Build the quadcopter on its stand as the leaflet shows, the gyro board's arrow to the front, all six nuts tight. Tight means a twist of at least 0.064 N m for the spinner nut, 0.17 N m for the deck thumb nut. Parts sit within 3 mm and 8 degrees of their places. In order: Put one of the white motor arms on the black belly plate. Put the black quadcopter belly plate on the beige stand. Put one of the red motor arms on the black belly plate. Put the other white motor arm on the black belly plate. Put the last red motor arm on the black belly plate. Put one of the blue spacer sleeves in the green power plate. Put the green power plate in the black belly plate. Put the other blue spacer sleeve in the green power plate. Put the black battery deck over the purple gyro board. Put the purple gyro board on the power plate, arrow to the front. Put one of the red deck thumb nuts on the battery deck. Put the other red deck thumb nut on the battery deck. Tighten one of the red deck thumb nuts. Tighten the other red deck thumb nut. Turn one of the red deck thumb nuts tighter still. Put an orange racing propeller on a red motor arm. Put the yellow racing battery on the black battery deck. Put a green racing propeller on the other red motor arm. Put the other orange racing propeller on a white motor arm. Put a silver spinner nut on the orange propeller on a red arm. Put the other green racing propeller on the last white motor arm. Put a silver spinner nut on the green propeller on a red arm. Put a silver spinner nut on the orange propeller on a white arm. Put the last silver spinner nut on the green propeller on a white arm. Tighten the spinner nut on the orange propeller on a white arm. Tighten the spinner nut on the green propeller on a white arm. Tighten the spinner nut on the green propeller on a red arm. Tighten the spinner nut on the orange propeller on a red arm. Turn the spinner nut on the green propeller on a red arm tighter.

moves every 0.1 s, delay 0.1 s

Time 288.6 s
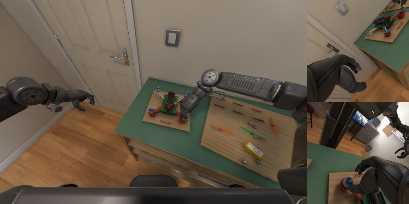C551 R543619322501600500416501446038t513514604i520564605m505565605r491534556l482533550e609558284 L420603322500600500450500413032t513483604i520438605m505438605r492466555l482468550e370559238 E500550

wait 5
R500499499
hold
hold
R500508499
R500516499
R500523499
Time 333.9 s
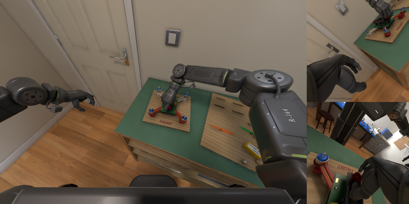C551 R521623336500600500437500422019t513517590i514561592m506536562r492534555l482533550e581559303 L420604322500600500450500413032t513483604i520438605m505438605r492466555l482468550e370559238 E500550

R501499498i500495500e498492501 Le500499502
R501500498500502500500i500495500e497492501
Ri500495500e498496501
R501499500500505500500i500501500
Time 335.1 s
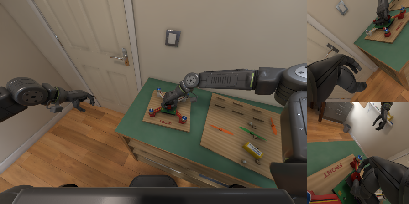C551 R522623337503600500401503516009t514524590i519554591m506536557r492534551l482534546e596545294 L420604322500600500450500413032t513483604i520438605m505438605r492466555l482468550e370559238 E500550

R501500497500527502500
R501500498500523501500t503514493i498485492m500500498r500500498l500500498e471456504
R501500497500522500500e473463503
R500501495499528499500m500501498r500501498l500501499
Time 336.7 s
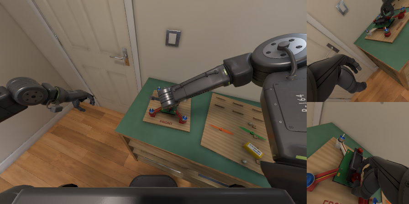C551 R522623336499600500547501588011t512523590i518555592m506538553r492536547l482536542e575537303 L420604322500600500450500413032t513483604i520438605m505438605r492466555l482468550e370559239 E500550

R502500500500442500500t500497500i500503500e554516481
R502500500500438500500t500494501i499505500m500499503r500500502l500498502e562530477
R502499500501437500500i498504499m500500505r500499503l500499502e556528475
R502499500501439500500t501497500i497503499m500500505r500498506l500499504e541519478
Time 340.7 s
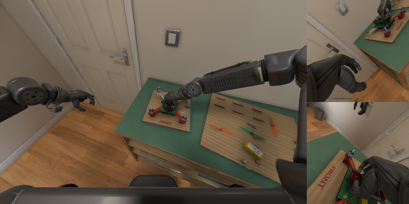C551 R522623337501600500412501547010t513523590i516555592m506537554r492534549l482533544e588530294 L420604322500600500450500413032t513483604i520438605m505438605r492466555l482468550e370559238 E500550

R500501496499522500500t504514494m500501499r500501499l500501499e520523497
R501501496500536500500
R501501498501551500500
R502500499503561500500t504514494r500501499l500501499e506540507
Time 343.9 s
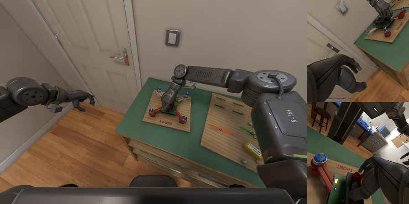C551 R521624336499600500437500422019t514517590i514561592m506537562r492533556l482532550e581559303 L420604322500600500450500413032t513483604i520438605m505438605r492466555l482468550e370559238 E500550

hold
hold
hold
Rt501504500i501496500
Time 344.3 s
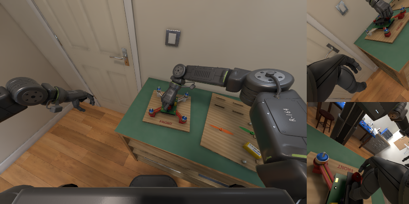C551 R521624336500600500437500422019t514517590i514561592m506537562r492533556l482532550e581558304 L420604322500600500450500413032t513483604i520438605m505438605r492466555l482468550e370559238 E500550

R501499498500501500500t501505500i501495500
R501499498500502500500i501495500
Ri500495500
R501500499500502500500t500502500i500495500
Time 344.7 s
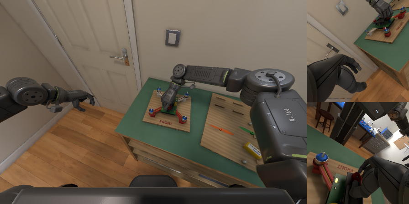C551 R521623336500600500436500423012t514522590i515556592m506537562r492533556l482532550e581558303 L420604322500600500450500413032t513483604i520438605m505438605r492466555l482468550e370559238 E500550

R501500500500505500500i500499500
R502500500500523500500t500500499i501497498
R502500500500543500500t500506497i501491495m500500498r500500498l500501499e531492485 Le500499503
R503500500500557500500t501512495i502486493m500500497l500500498
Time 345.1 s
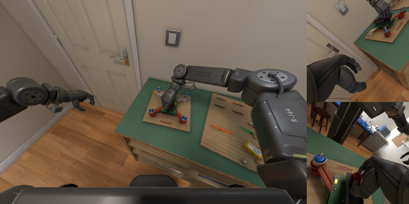C551 R521624336501600500425501434011t514522590i515555592m506537562r492533556l482532550e586558301 L420604322500600500450500413032t513483604i520438605m505438605r492466555l482468550e370559238 E500550

R503499500500562500500t501513495i503485493r500500497e537479477
R503499500500562501500t501514494i503484492m500500497l501500498
R503500499501559501500r500500498l501500498
R502500498501549502500m500500497r500500498e505464490
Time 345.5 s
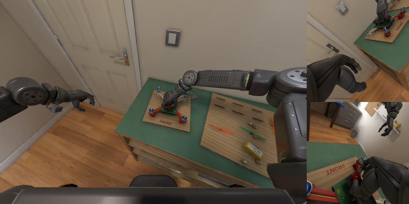C551 R521624337502600500400502509010t515523590i516555592m506537558r492533552l483533547e596549295 L420604322500600500450500413032t513483604i520438605m505438605r492466555l482468550e370559238 E500550

R501500498500537502500r500500498l500500498
R501500498500528502500
R501500498500524501500t502514494m500500498r500500498l500500498e470455504
R501500497499522500500
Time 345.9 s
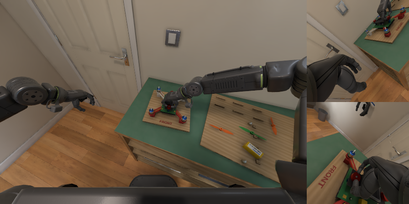C551 R521623337500600500411500545010t514523590i516555592m506537556r492533551l483533546e591534294 L420603322500600500450500413032t513483604i520438605m505438605r492466555l482468550e369559239 E500550

R500501496499522500500
R500502496499533500500m500501498r500501498l500501499e528541496
R502501498500549500500e529556498
R503501499501561500500
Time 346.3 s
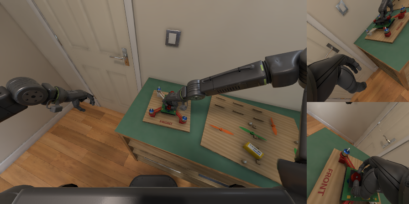C551 R521624336501600498436502576010t513524590i516555592m506538553r492534548l482534544e595540293 L420604322500600500450500413032t513483604i520438605m505438605r492466555l482468550e369559238 E500550

R502500499502565500500
R501500498502565500500t502514494r499501499l500501499e467513523
R500501498501565500500e450489527
R500501498500565499500e432472527
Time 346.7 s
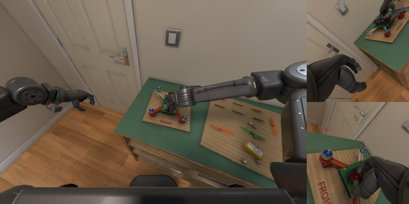C551 R522623336499600499498501600010t513524590i516555592m506538553r492535547l482534543e588547299 L420604322500600500450500413032t513483604i520438605m505438605r492466555l482468550e370559239 E500550

R500501498500563499500t502511495i501486493r500501500e425465521
R501500499501545498500t501504499i500494498e440470512
R501500499501522498500t501500500i500501500r500499500e463477504
R502501499500489499500t502498500r500499500e492482496
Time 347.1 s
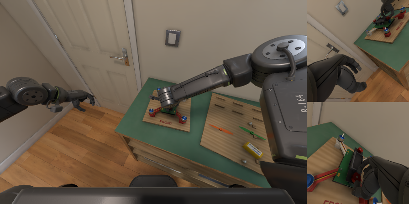C551 R522623336499600500560500580010t510523590i516555593m506538553r492535547l482535543e569536304 L420604322500600500450500413032t513483604i520438605m505438605r492466555l482468550e370559239 E500550

R503501500500462500500t503497500i500502500e521490491
R502501500499444500500t502497500i500503500e550507486
R501500499500437500500t501495500i500507500m500500501r500500501l500499501e567528482
R501500499500435500500t501495501i499506500m500499504r500499502l501498502e571539477
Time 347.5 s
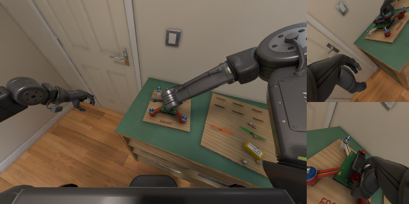C551 R522624336500600498510502600016t512520590i516558592m506538553r492534547l482534543e581536300 L420604322500600500450500413032t513483604i520438605m505438605r492466555l482468550e370559238 E500550

R502500500501435500500t501498501i498505500m500500505r500499505l500499504e560535475
R502500500501436500500t501500500i498503500m500500505r500500503e544523477
R501500499500438501500i498502500m500500505r500500502l500500502
R501499500500445502500i498501500r500501503l500500501e503485494
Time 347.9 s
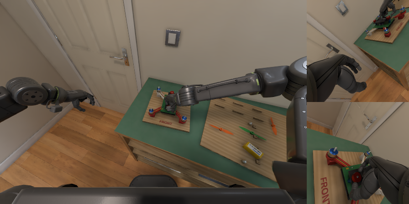C551 R522624335502600498438503578020t513518590i514563592m506537559r492534551l482533547e597544293 L420603322500600500450500413032t513483604i520438605m505438605r492466555l482468550e369559238 E500550

R500497503501453502500i499499500m500499503r500500504l500500501e502496498
R500497504502459502500i500498500r500501503l500500501
R500498502501458502500r500500502l500500501
R500499499500450502500l500500501
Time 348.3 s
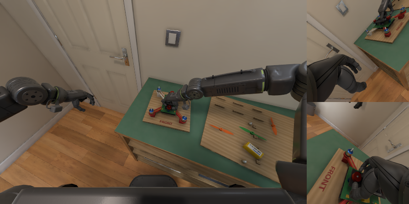C551 R522624336502600499409503541019t513518590i514562592m506536562r492534555l482533548e599547293 L420604322500600500450500413032t513483604i520438605m505438605r492466555l482468550e370559238 E500550

R500499498500442502500l500500501
R499499498499436502500l501500502e476533518
R498499498499435502500
R498499498500434501500e453508527
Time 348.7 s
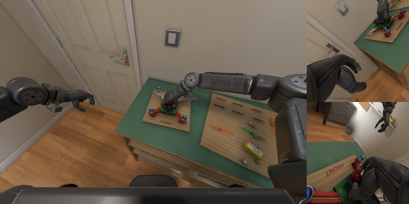C551 R521624336501600500404501473018t513518590i514561592m506536562r492534556l482533549e592560298 L420604322500600500450500413032t513483604i520438605m505438605r492466555l482468550e369559238 E500550

R499499497500443501500e454496525
R500498498500463500500
hold
R501499499
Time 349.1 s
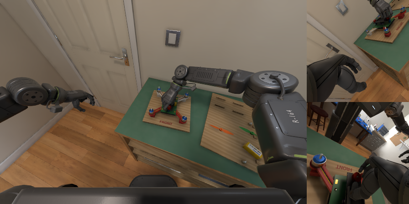C551 R521623336499600500435499424018t513518590i514561592m506536562r492534556l482533550e582558303 L420603322500600500450500413032t513483604i520438605m505438605r492466555l482468550e370559238 E500550

hold
hold
hold
R501499499500498500500
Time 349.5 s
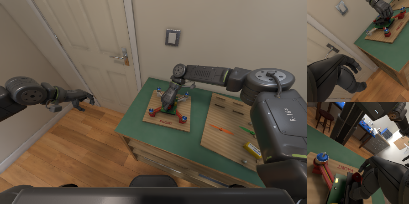C551 R521623336500600500437500422018t513518590i514561592m506536562r492534556l482533550e581558304 L420603322500600500450500413032t513483604i520438605m505438605r492466555l482468550e370559238 E500550

R501499499500496500500t500502500i500497500e495497502
Rt501505500i501495500e495496502
Ri501495500
Ri501495500
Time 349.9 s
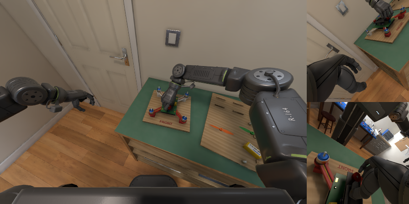C551 R521624336500600500440500420014t514521590i514558592m506536562r492534556l482533550e580558304 L420604322500600500450500413032t513483604i520438605m505438605r492466555l482468550e370559238 E500550

Ri500497500
Rt500500499i500497499
Rt500507497i501491495m500500498r500500498l500500498
Rt501513495i503486492m500500497
R501500499500502500500r500500497
R501500499500510500500t502514495i503485493m500500497l500500498
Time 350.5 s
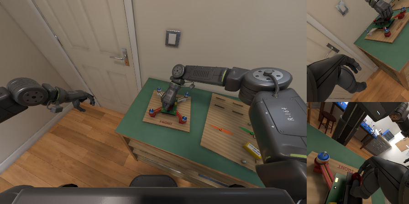C551 R521624336500600500439500421011t514523590i515555591m506536559r492534554l482533548e580558304 L420604322500600500450500413032t513483604i520438605m505438605r492466555l482468550e370559238 E500550

R501500499500519500500t502515494i503484492m500500497r500500498
R502500499500525500500r500500498l501500498e518496491
R502501499500526500500t502516493i501483491m500500497r500500498l501501498
R503501498500519500500
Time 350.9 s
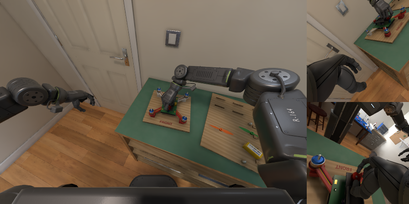C551 R521623336501600500424501436010t513523590i520555592m506536557r492534552l483533546e585556301 L420604322500600500450500413032t513483604i520438605m505438605r492466555l482468550e370559238 E500550

Rt504516493m500500498r500500498l500500498
R501501500
Rt508515493m500501498r500500498l500500498
hold
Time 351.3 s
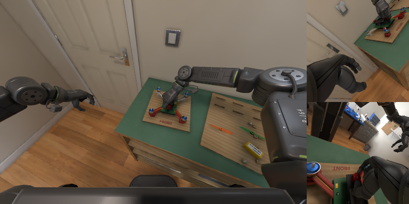C551 R521623336501600500416501445009t510524590i516555591m506536554r492534549l482534544e587555301 L420603322500600500450500413032t513483604i520438605m505438605r492466555l482468550e370559238 E500550

R501501500500502501500
R501501499500508501500r499501499l500501499
R502501499500514500500
R502501499500513500500
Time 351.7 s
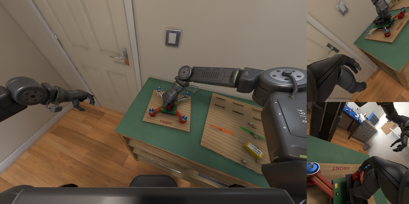C551 R521623336500600500414500450010t511523590i516554591m506537553r492534548l482534543e589555300 L420603322500600500450500413032t513483604i520438605m505438605r492466555l482468550e370559238 E500550

hold
Rt508516492i502485492r500501499
hold
hold
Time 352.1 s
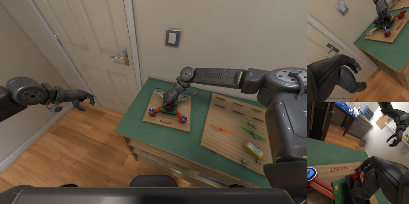C551 R521623336500600500409500458010t512523590i517554591m506537553r491535547l482535543e590555299 L420603322500600500450500413032t513483604i520438605m505438605r492466555l482468550e370559238 E500550

R502501498501508500500
R502501498501515500500e508494495
R502501498500514500500
hold
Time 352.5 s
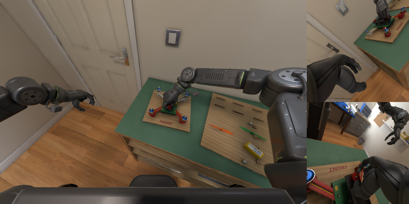C551 R521623336501600500406501467009t512524590i518554592m506537553r491535547l482535542e592553298 L420603322500600500450500413032t513483604i520438605m505438605r492466555l482468550e370559238 E500550

hold
hold
R501500499500500500500t508516492i500484491r500501500
hold
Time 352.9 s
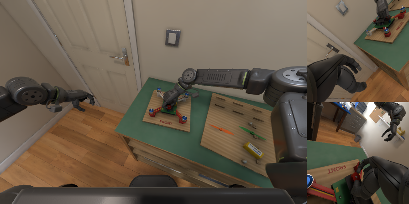C551 R521623336501600500404500471009t512524590i518554592m506537553r491535547l482535542e592553298 L420604322500600500450500413032t513483604i520438605m505438605r492466555l482468550e370559238 E500550

hold
Rt508516492i502485492
R501500499500500500500
hold
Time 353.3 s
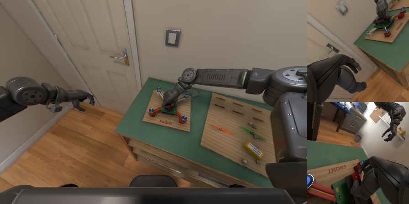C551 R521623336501600500405501470010t514523591i514554592m506537553r492536547l482535542e592553298 L420603322500600500450500413032t513483604i520438605m505438605r492466555l482468550e370559238 E500550

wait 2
Ri503486493
R501501498t503508497i501493497
R501502498t499500500i499500500
R502502497501499500500t499499500i499501500
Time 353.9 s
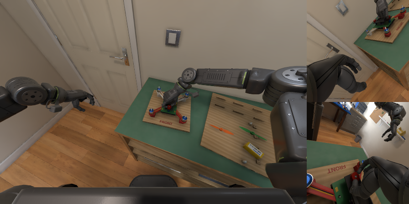C551 R521623336501600499405501470010t514523591i515554592m506537553r492536547l482535542e592553298 L420603322500600500450500413032t513483604i520438605m505438605r492466555l482468550e370559238 E500550

Rt500498500i500502500
Rt500497500i500503500
Rt500496500i499504500
Rt500496500i499506500m500499504r500500501l500499503
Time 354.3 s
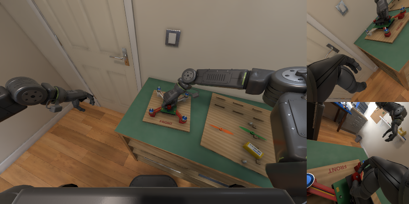C551 R521623336501600500405501469014t514521591i515557591m506537553r492536547l482535542e592553298 L420603322500600500450500413032t513483604i520438605m505438605r492466555l482468550e370559238 E500550

Ri499504500m500500505r500498505l500499502
Ri500502500m500500505r500499504l500499505
R500499499500502500500m500500505r500497504l500499503
R500500499500511500500m500500504r500498503
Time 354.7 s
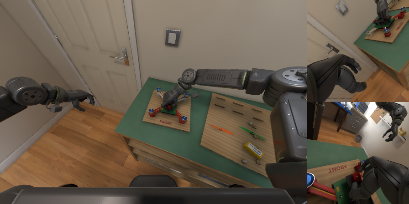C551 R521623336501600500405501470019t514518591i514561592m506537559r492534552l482533547e592553298 L420603322500600500450500413032t513483604i520438605m505438605r492466555l482468550e370559238 E500550

R501500499500520501500m500500503r500499503l500500501
R501499498500519501500l500500501
R501499498m500500501
Rr500501501l500500501
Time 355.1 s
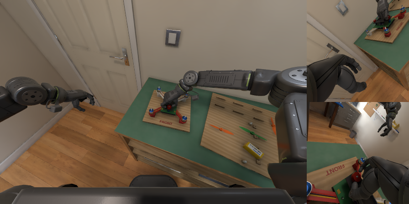C551 R521623336500600500401500488019t514517591i514561592m506537562r492533554l482533548e595552296 L420603322500600500450500413032t513483604i520438605m505438605r492466555l482468550e370559238 E500550

Rt500503500i500497500l501500502
Rt500505500i500495500
hold
Ri500495500
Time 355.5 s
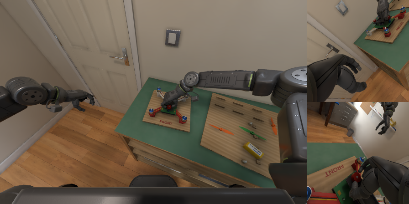C551 R521623336500600500401500489014t514521591i514558592m506537562r492534555l482533550e595552295 L420603322500600500450500413032t513483604i520438605m505438605r492466555l482468550e370559238 E500550

Rt500502500i500495500
Rt500498500i501495500
Rt500501499i500497499
Rt501508496i502492495m500500498r500500498l500500498
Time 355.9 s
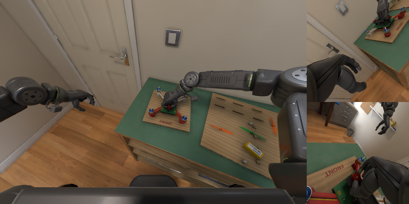C551 R521623336500600500401500489012t514521591i515554592m506537562r492534555l482533550e595552296 L420603322500600500450500413032t513483604i520438605m505438605r492466555l482468550e370559238 E500550

Rt502515494i503486492m500500497
Rt502515494i503485491r500500497
R501499498500502500500t502516493i503483490m500500497l501500498
R501500498500508500500r500500498e500492499
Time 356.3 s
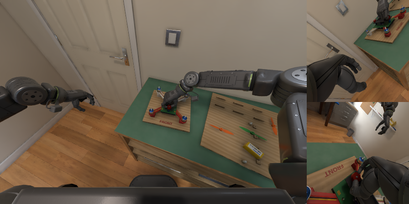C551 R521623336500600500401500489010t515523590i516554592m506537559r492534553l482533548e595552295 L420604322500600500450500413032t513483604i520438605m505438605r492466555l482468550e370559238 E500550

R501500498500516500500m500500497r500500498l501500498
R502500499500522500500t502516493i503482490r500500498l500500498
R502500499500523500500
R501500499500517500500m500500498r500500498l500500498
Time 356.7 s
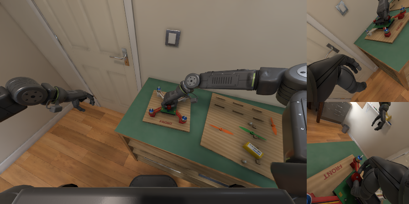C551 R521623336501600500401501511010t512523591i517555592m506537556r492534550l482533545e596546294 L420604322500600500450500413032t513483604i520438605m505438605r492466555l482468550e370559238 E500550

R501500499e502497498
Re502502499
Rt506516492i501482489m500501498r500501499l500501499
hold
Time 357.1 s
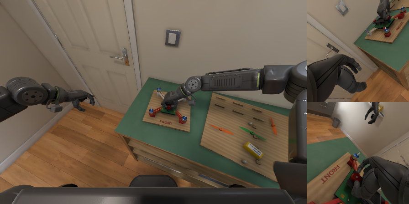C551 R521623336501600500402501519010t511523591i517555592m506537554r492534549l482533544e596545294 L420604322500600500450500413032t513483604i520438605m505438605r492466555l482468550e370559238 E500550

R501500499500502500500
R502500500500512500500e501494498
R502500500500522500500t506517492r499501499l500501499e500487497
R502500499500520501500
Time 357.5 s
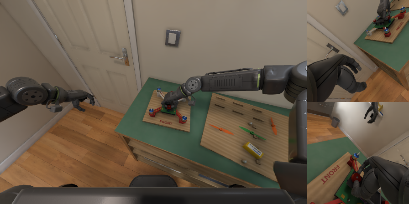C551 R521623336501600499403501526011t512523591i515555592m506538553r492535548l482534543e597544293 L420604322500600500450500413032t513483604i520438605m505438605r492466555l482468550e370559238 E500550

hold
hold
hold
hold
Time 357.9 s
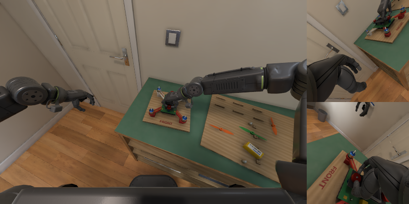C551 R521623336500600499408501538011t511523591i515555592m506538553r491535547l482535543e596542293 L420604322500600500450500413032t513483604i520438605m505438605r492466555l482468550e370559238 E500550

R502501500501510500500e494490501
R502501499501518500500e492486501
R501500499500517500500
hold
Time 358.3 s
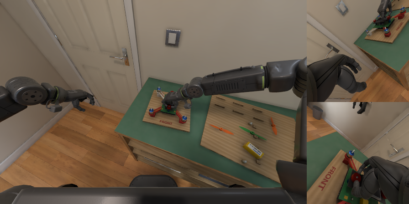C550 R522623336501600500413501549011t511523591i515555592m506538553r491535547l482535543e595538293 L420603322500600500450500413032t513483604i520438605m505438605r492466555l482468550e370559239 E500550

Rt508517492i503483490r500501499
hold
hold
R501501498500507500500e503506500
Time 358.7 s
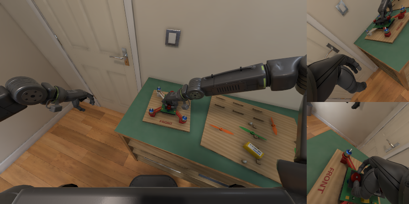C551 R521623336501600499416501553011t512523591i517554592m506538553r491536547l482535542e594537293 L420603322500600500450500413032t513483604i520438605m505438605r492466555l482468550e370559238 E500550

R501501497500513500500i501482490e510516498
R501501497500518500500
R501500498501518500500e513526497
R501500499501514500500
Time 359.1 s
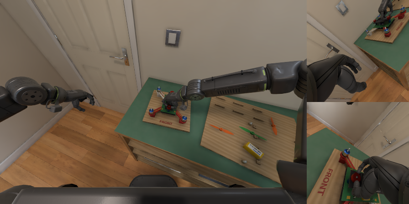C551 R522623336501600499424501565011t510523591i517555592m506538553r491536547l482535542e598543292 L420603322500600500450500413032t513483604i520438605m505438605r492466555l482468550e370559238 E500550

Rt510517491
hold
hold
hold
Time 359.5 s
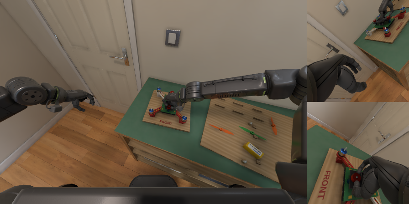C551 R521623336501600500430501571011t511523591i517554592m506538553r491536547l482535542e599545292 L420603322500600500450500413032t513483604i520438605m505438605r492466555l482468550e370559238 E500550

R501501498500508501500
R501501498500515501500
R501501498500514500500
R501501498500509500500t511518491
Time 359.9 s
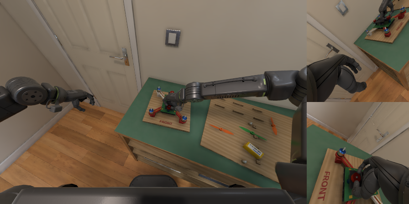C551 R522623336500600499438501579011t511523591i517555593m506538553r491536547l482535542e600548292 L420603322500600500450500413032t513483604i520438605m505438605r492466555l482468550e370559238 E500550

hold
hold
hold
R501501498500508500500
